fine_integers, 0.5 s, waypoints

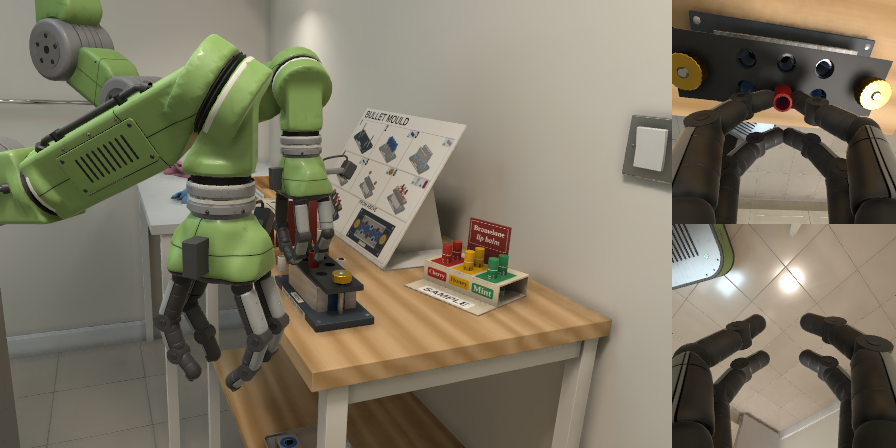R 495 -276 74, 0 0 -100, 98 -21 0, 28, tips 18 -22 147, 18 22 147, -18 22 147, -18 -22 147. L 516 40 81, 5 -2 -100, 58 -81 5, 10, tips 18 11 146, 18 -15 146, -18 -6 144, -18 5 144. Base. Camera 649 -741 346, -11 96 -26, 99 12 4
49480,-27569,7404,-24454,-19716,47,2801,1832,-2231,14663,1842,2170,14652,-1842,2161,14667,-1842,-2178,14665,51633,4010,8094,29522,9560,659,997,1826,1142,14570,1842,-1455,14555,-1842,-565,14402,-1842,538,14387,0,0,0

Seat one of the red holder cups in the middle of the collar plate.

49435,-27595,7422,-24456,-19719,43,2844,1833,-2242,14673,1842,2248,14637,-1842,2195,14676,-1842,-2166,14680,51631,4011,7880,29519,9561,683,0,1826,242,14270,1842,-55,14055,-1842,335,14002,-1842,-362,13987,-4,-8,-3
